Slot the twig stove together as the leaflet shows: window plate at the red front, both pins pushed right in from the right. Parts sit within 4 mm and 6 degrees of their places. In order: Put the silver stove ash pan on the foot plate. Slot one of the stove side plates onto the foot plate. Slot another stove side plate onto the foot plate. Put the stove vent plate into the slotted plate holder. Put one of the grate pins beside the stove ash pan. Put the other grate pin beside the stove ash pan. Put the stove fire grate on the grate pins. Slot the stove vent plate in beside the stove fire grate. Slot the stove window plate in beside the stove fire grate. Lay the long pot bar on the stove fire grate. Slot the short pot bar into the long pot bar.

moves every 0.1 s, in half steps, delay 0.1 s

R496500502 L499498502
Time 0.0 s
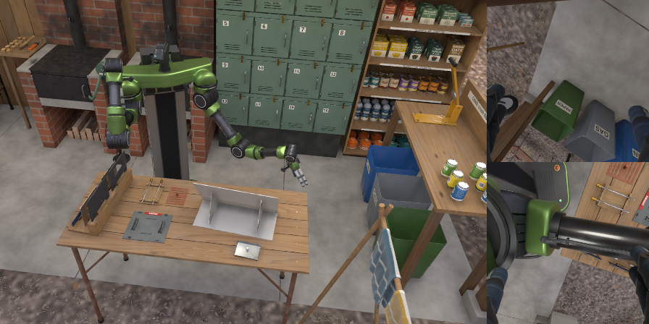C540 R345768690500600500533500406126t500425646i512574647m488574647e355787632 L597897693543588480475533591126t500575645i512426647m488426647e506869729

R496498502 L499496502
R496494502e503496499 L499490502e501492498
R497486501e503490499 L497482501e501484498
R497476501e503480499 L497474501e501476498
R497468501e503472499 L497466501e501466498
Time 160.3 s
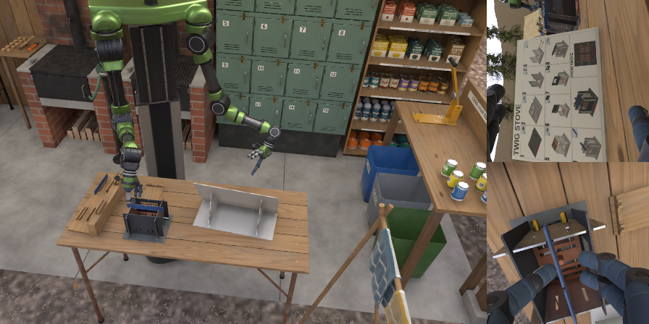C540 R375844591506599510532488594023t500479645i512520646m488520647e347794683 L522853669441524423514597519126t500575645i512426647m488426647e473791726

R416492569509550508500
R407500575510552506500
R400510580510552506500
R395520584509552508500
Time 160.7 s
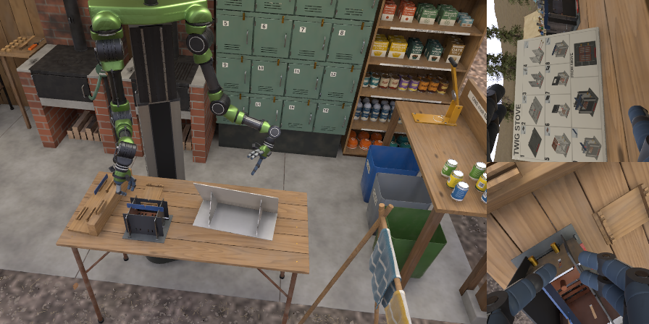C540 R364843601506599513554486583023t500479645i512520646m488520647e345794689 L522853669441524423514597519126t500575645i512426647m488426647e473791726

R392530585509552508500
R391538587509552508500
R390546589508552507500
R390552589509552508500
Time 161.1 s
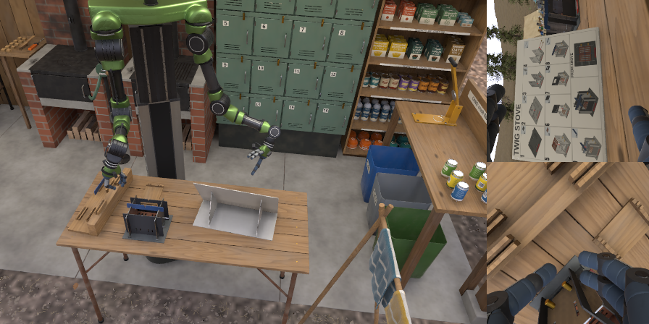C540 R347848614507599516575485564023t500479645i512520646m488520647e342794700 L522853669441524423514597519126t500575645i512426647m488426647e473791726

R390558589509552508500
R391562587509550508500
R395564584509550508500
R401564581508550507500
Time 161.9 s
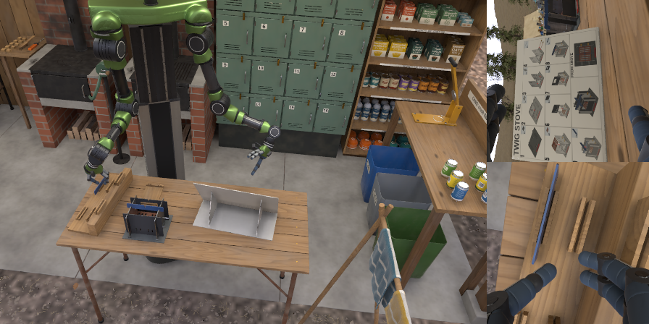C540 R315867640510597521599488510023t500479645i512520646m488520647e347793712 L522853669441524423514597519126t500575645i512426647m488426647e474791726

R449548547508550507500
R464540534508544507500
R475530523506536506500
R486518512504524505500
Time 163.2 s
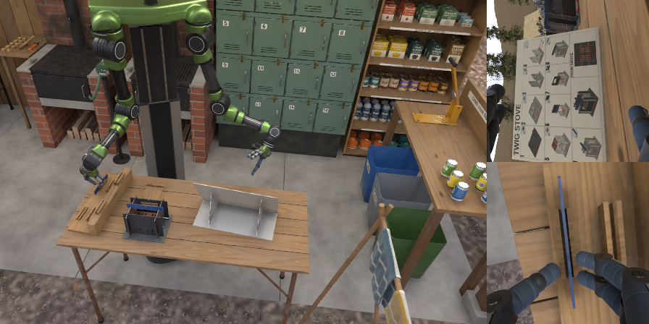C540 R308878647512597522598492479016t500483645i512516646m488516647e347794706 L522853669441524423514597520126t500575645i512426647m488426647e474791726

Rt500505500i500495500m500495500
R499506502500500500500t500505500i500495500m500495500
Rt500505500i500495500m500495500
Rt500505500i500495500m500495500
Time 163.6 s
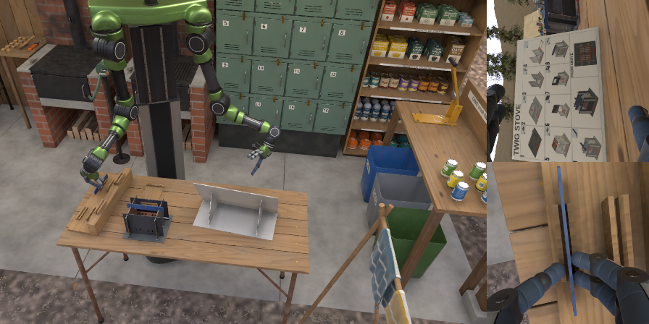C540 R308881646512597522598492479006t500489645i512511646m488512647e347794705 L522853669441524423514597520126t500575645i512426647m488426647e474791726

Rt500505500i500495500m500495500
Rt500499500i500499500m500497500
Rt500506497i500495498m500495498
Rt500512493i500490495m500490495
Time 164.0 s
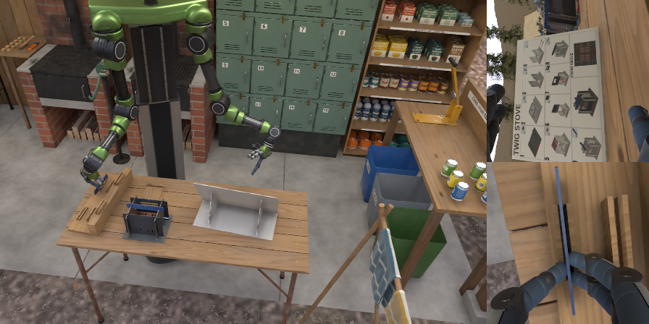C540 R308881646512597522598492479001t500491646i512509647m488509647e347794705 L522853669441524423514597519126t500575645i512426647m488426647e474791726

R498502503t500518490i500487493m500487493
R498488503t500516492
R499474502t500513494i500490495m500490496
R499462502t500510496i500491497m500492497
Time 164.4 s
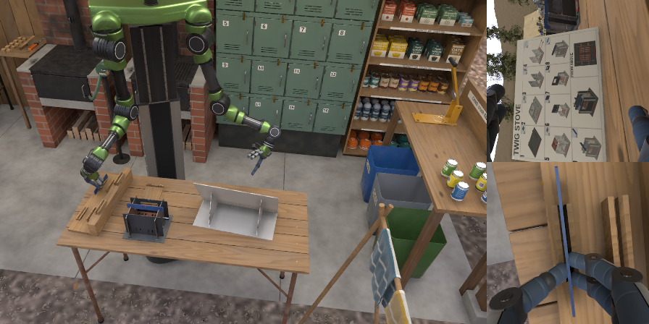C540 R308881646512597522598492479000t500493644i512508646m488508646e347794706 L522853669441524423514597520126t500575645i512426647m488426647e474791726

R499458502
R499468502i500491496
R497480501
Rt500512494i500489495m500490496
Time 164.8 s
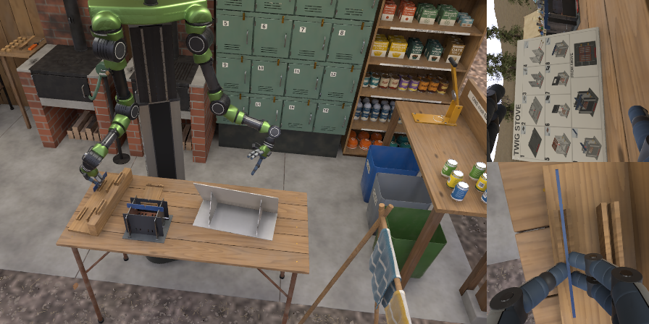C540 R308875646512597522598492479000t500493645i512508647m488508646e348794707 L521853669441524423514597519126t500575645i512426647m488426647e473791726

R497496501t500514493i500488494m500489495
Rt500515492i500487494m500487495
hold
R500496500
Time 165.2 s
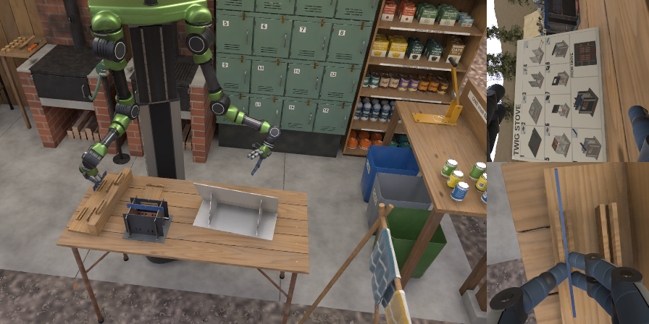C540 R308874646512597522598492479000t500493645i512508646m488508646e348794707 L521853669441524423514597520126t500575645i512426647m488426647e473791726

R500488496496504500500
R501476487490508501500
R500454472481516501500
R503434460472524500500
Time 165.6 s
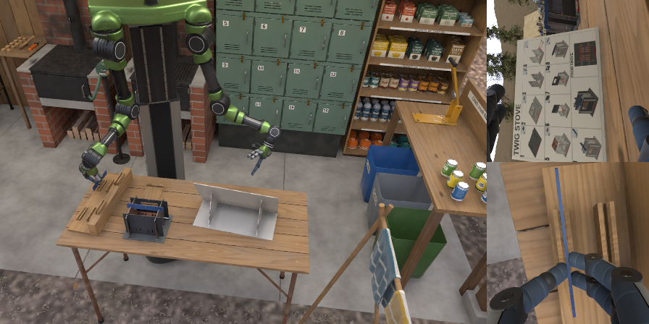C540 R308872645512597519597492477000t500493645i512508646m488508646e348793708 L522853669441524423514597520126t500575645i512426647m488426647e474791726

R504424449465530500500
R509422445463532499500
R513426443462534498500
R516430442463536497500
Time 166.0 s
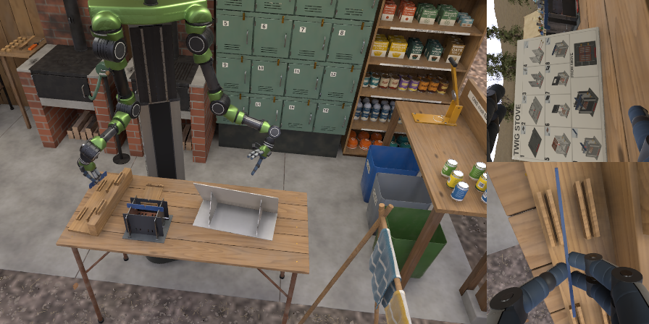C540 R309861637513599500593487465000t500493645i512508646m488508646e349793711 L522853669441524423514597519126t500575645i512426647m488426647e474791726

R521434440461538496500
R524436440462538494500
R528440440463538492500
R530442441464538490500
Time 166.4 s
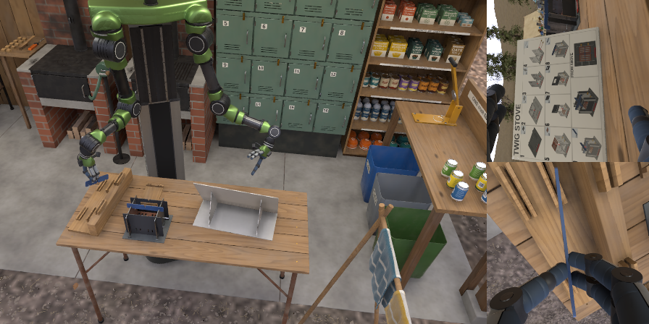C540 R312852628513597480585479452000t500493645i512508646m488508646e349793712 L522853669441524423514597520126t500575645i512426647m488426647e474791726

R532446442467540490500
R533450443467540490500
R534452441468540488500
R536454442469540486500
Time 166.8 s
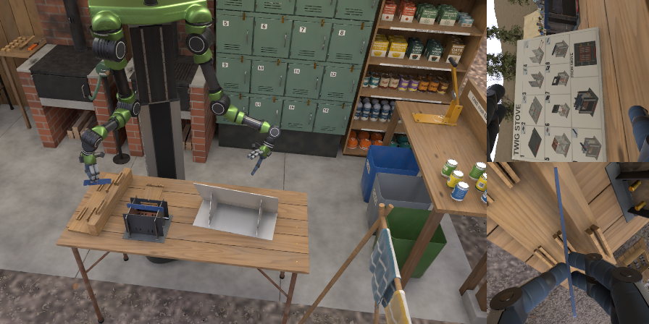C540 R317844618511591459573465441000t500493645i512508646m488508647e348793713 L522853669441524423514597519126t500575645i512426647m488426647e474791726

R536456442470542485500
R535458444471542483500
R537462445471542483500
R538466448472542481500
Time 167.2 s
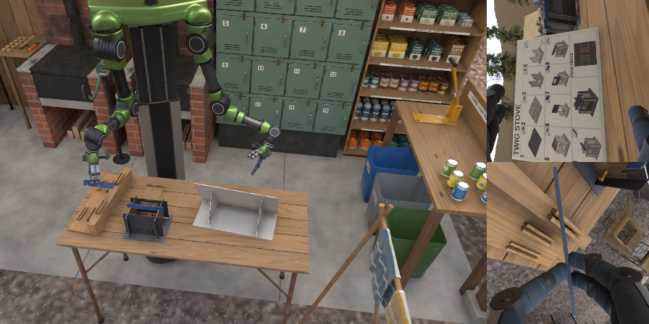C540 R324836607505581442553448433000t500493645i512508646m488508647e346793712 L522853669441524423514597520126t500575645i512426647m488426647e474791726

R539468449474542480500
R539470449475542479500
R539472449476542477500
R538476451479544476500
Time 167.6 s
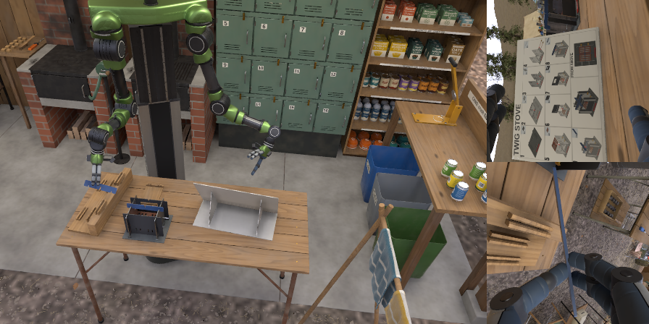C540 R329832600499573432535436431000t500493645i512508646m488508647e344793710 L522853669441524423514597519126t500575645i512426647m488426647e473791726

R539478453480544474500
R540482456483544474500
R541484457483544474500
R540488459486544473500t500514493i500486493m500487493
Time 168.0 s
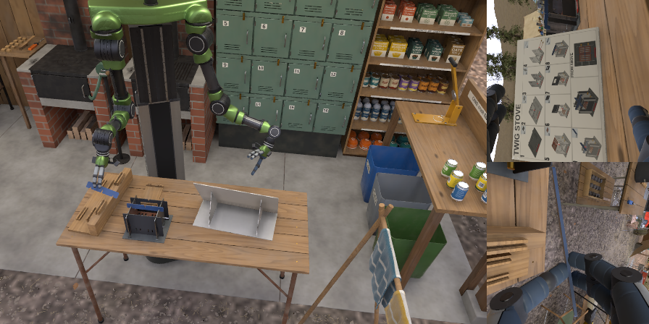C540 R336828591489565425506425434000t500493645i512508646m488508647e343794705 L522853669441524423514597520126t500575645i512426647m488426647e473791726

R541490462487544471500
R543492463488542470500
R545496466490542469500
R546496469492542470500
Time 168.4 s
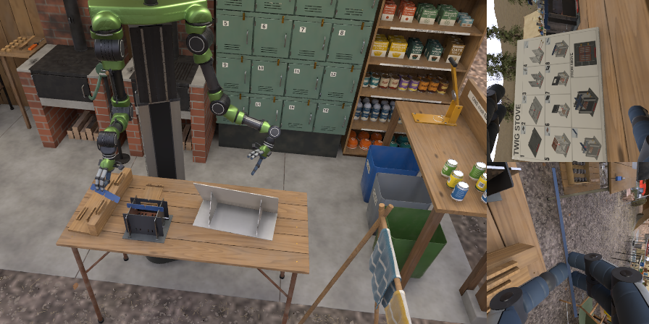C540 R341826585482562424484422440000t500493645i512507646m488508646e342794702 L522853669441524423514597520126t500575645i512426647m488426647e473791726

R548500473495542469500
R549502476496544467500
R550504478498544468500
R552508482499542467500
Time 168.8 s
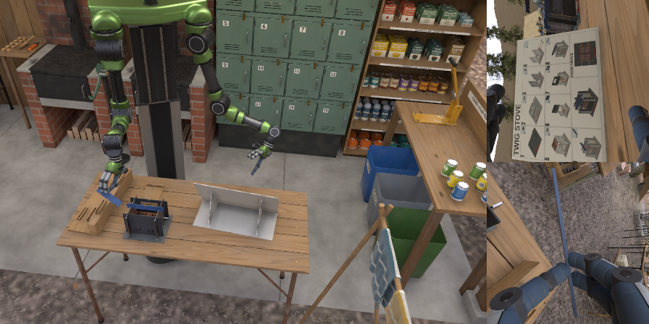C540 R350827580474563427455425451000t500493645i512507646m488508646e343795695 L522853669441524423514597520126t500575645i512426647m488426647e473791726

R553510485501542466500
R555512488502540464500
R558512492504540465500
R559516498506540466500
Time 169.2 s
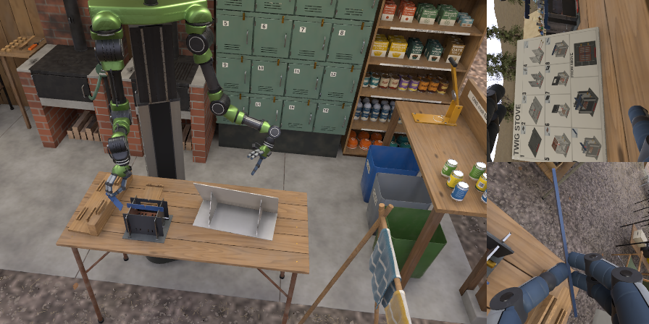C540 R357828577470568433436434462000t500493645i512507646m488508646e344794691 L522853669441524423514597520126t500575645i512426647m488426647e473791726

R561516503509540466500
R562518509511538465500
R562518513512538463500
R562520518514538464500
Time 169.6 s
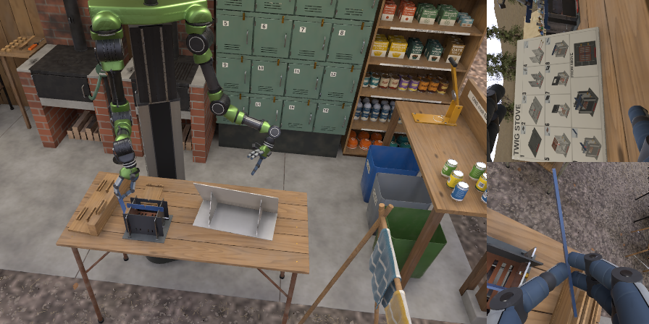C540 R368831577469577444416450477000t500493645i512507646m488508646e346794686 L522853669441524423514597520126t500575645i512426647m488426647e473791726

R563522523516536465500
R562522529518536466500
R560522535520534466500
R557522541520534466500
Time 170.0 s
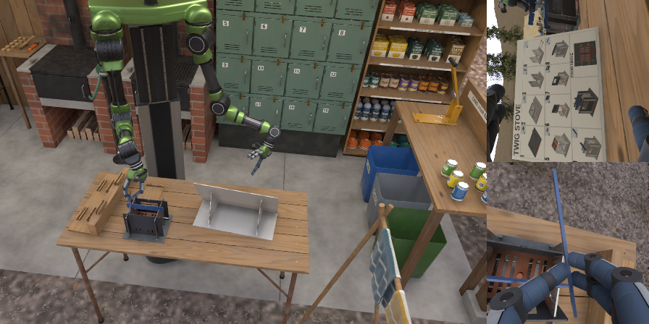C540 R378835581474586457406468492000t500493645i512507646m488508646e347794684 L522853669441524423514597520126t500575645i512426647m488426647e473791726

R554526546523534465500
R551526548522532467500
R541522545521526473500
R530516536514518480500
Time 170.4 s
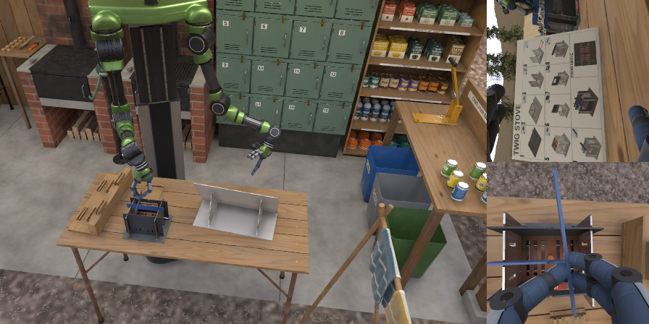C540 R386839587483594470401484505000t500493645i512507646m488508646e347794685 L522853669441524423514597519126t500575645i512426647m488426647e473791726

R516510524509512489500
R506506513504506493500
hold
hold
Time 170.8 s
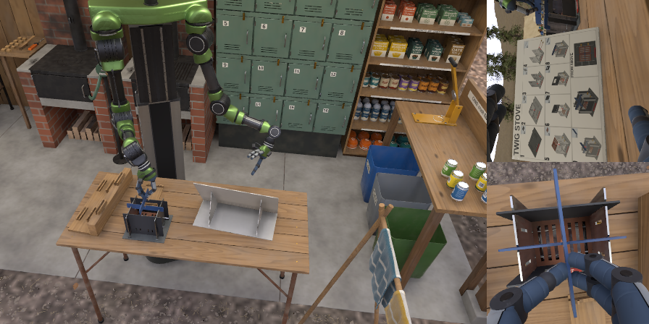C540 R390841592489597477401492512000t500493645i512508646m488508646e346794686 L522853669441524423514597519126t500575645i512426647m488426647e473791726

hold
R496506502497500501500
R496514502495502504500
R496522502493502505500
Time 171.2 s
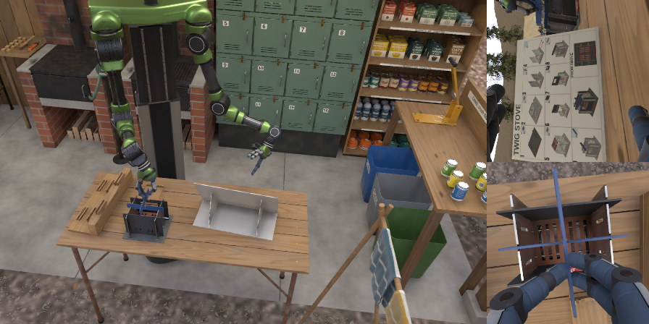C540 R390842592489597477401492513000t500493645i512508646m488508646e346794687 L522853669441524423514597519126t500575645i512426647m488426647e473791726

R498526503
R498526503495502501500t500513494m500488495
R498526503
R497526501
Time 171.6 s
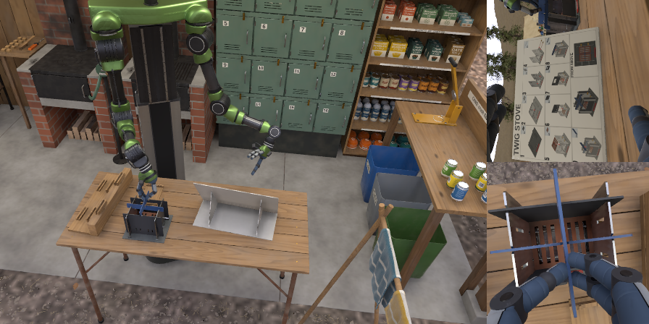C540 R390846592487596474401490514000t500493645i512507646m488508646e346794688 L522853669441524423514597519126t500575645i512426647m488426647e473791726

R497526501
R497526501
R497524501
R499522502
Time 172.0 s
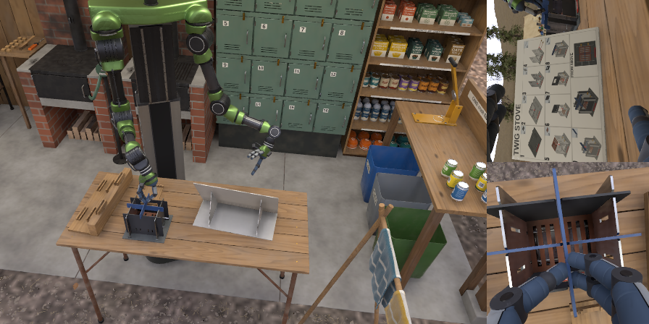C540 R390850592487596474402490514000t500493645i512507646m488508646e346794688 L522853669441524423514597520126t500575645i512426647m488426647e473791726

R499518502
R498512503
hold
hold
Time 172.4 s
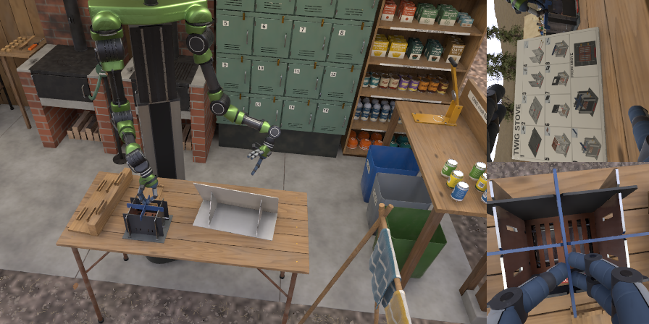C540 R390853592487596474402491514000t500493645i512507646m488508646e346794688 L522853669441524423514597519126t500575645i512426647m488426647e473791726

hold
R497502501t500510496i500489495m500490496
Rt500503499i500496499m500497499
Rt500499500i500501500m500501500
Rt500498500i500502500m500502500
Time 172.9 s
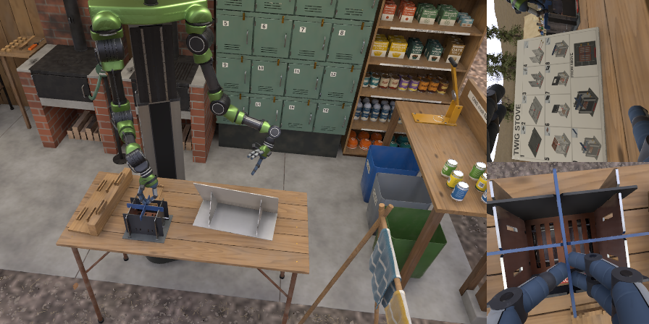C540 R390853592487596474402491514000t500493645i512508647m488509646e346794688 L522853669441524423514597519126t500575645i512426647m488426647e473791726

Rt500497500i500503500m500503500
Rt500496500i500504500m500504500
Rt500486500i500512500m500512500
Rt500479500i500519500m500519500
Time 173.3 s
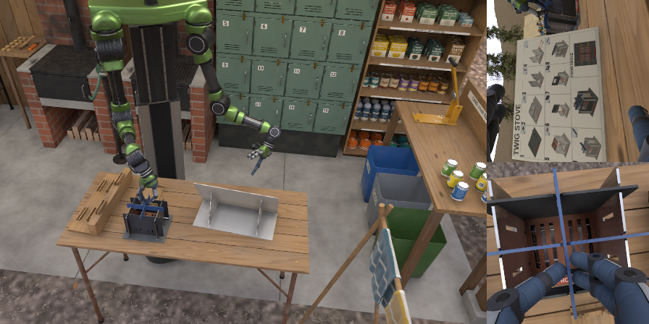C540 R390853592487596474402491514006t500489645i512511647m488512646e346794688 L522853669441524423514597520126t500575645i512426647m488426647e473791726

Rt500479500i500520500m500519500
hold
Rm500507500
hold
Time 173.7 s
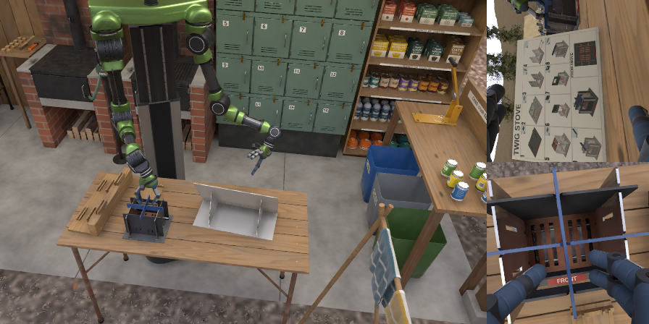C540 R390853592487596474402491514047t500467645i512531647m488531647e346794688 L522853669441524423514597519126t500575645i512426647m488426647e473791726

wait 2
R497496501
R497484501
R498466503
R497440505
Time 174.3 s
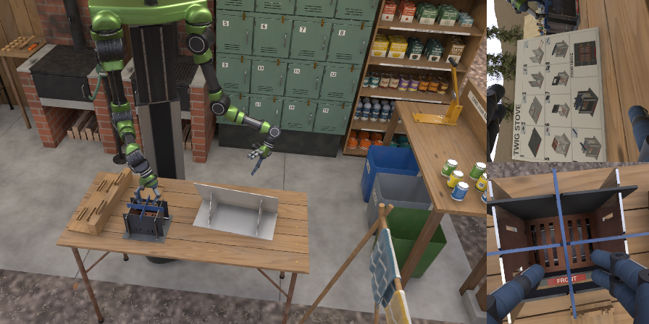C540 R390853592487596474401491514050t500466645i512533647m488532647e346794688 L522853669441524423514597519126t500575645i512426647m488426647e473791726

R494418510
R487404527
R477402547
R468406567
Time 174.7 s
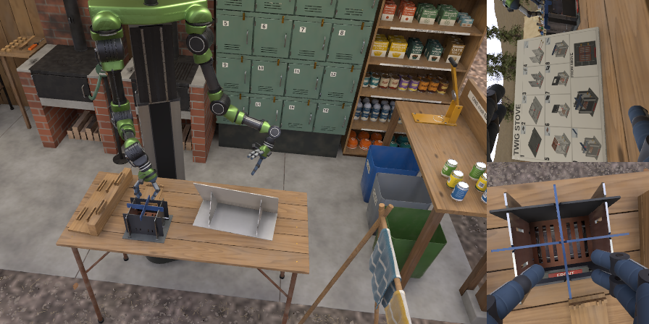C540 R389842593487596473401491514050t500466645i512533647m488532647e345794690 L522853669441524423514597519126t500575645i512426647m488426647e473791726

R462412577
R465428572
R471444557
R481466536
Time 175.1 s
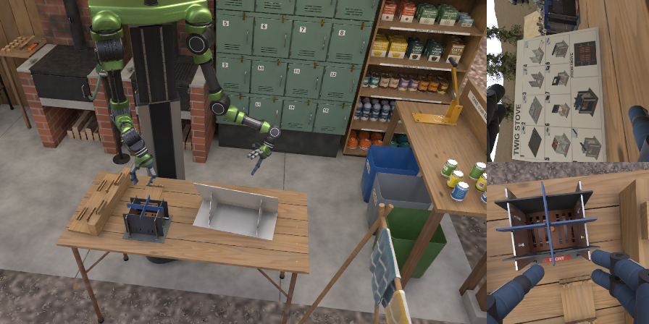C540 R384827605487596473401491514050t500466645i512533647m488532647e341794700 L522853669441524423514597519126t500575645i512426647m488426647e473791726

hold
hold
hold
hold
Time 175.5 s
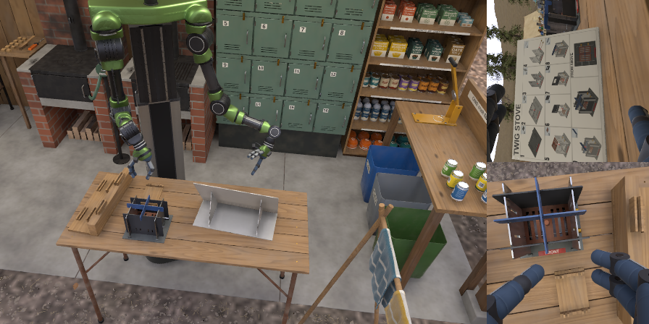C540 R383824608487596474401491514050t500466645i512533647m488532647e340794701 L522853669441524423514597519126t500575645i512426647m488426647e474791726

hold
hold
hold
hold
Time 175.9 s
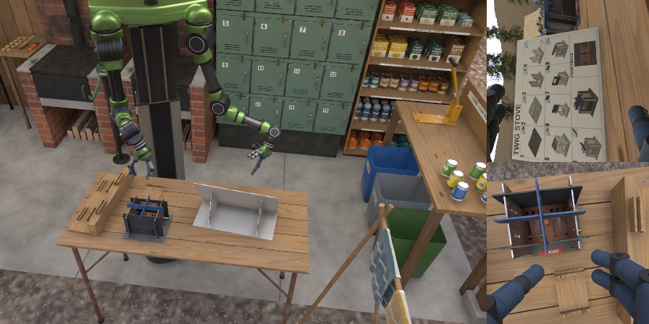C540 R383824608487596474402491514050t500466645i512533647m488532647e340794701 L522853669441524423514597519126t500575645i512426647m488426647e473791726

hold
hold
hold
hold
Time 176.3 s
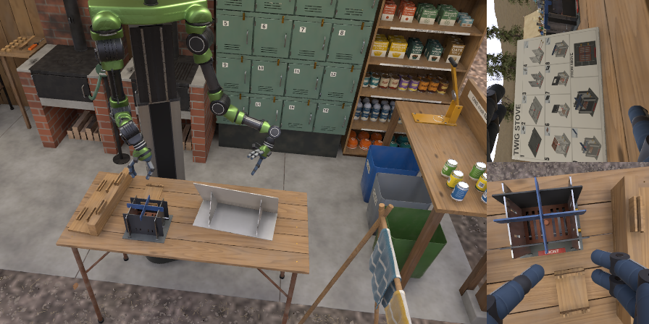C540 R383824608487596474402491514050t500466645i512533647m488532647e340794701 L522853669441524423514597520126t500575645i512426647m488426647e473791726

done
